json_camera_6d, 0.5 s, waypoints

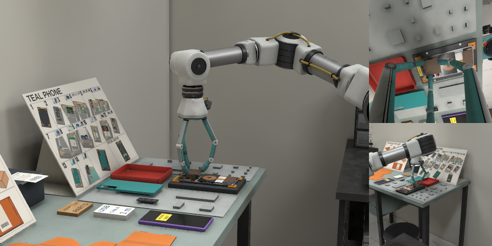R 22 127 1619, 0 98 19, 45 17 -88, 44, tips 0 -27 199, 25 15 199, -25 15 199. Base. Camera 476, 0 -98 -19
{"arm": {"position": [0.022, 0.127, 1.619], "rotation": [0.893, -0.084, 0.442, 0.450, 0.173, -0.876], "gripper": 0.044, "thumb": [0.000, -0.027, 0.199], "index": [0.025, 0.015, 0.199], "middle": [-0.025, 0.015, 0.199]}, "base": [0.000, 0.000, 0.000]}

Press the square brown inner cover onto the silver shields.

{"arm": {"position": [0.022, 0.129, 1.620], "rotation": [0.887, -0.083, 0.454, 0.462, 0.165, -0.872], "gripper": 0.029, "thumb": [0.000, -0.021, 0.197], "index": [0.016, 0.010, 0.197], "middle": [-0.016, 0.009, 0.197]}, "base": [0.000, 0.000, 0.000]}
